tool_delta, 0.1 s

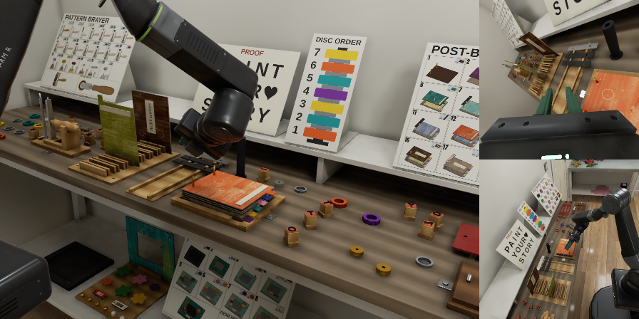R -104 332 917, -39 52 76, 81 59 1, 26. Base. Camera 462, 1 37 93, 100 -2 0

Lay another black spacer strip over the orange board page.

R520491529497479478500 B500500500
